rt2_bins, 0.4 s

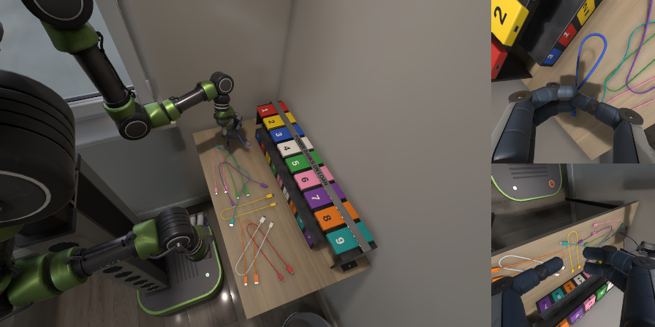R 230 -156 176, 24 53 -81, 0 84 54, 25, tips 0 -22 130, 12 21 130, -12 21 130. L 464 264 136, 41 1 -91, -75 -57 -34, 0, tips 0 6 129, 12 -3 131, -12 -3 130. Base. Camera 260 -436 910, 20 54 -82, 95 -33 1

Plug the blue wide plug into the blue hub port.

0 128 128 128 128 128 128 203 128 128 128 128 128 128 128 128 128 128 128 128 128 128 128 255 128 128 128 128 128 128 128 128 128 128 128 128
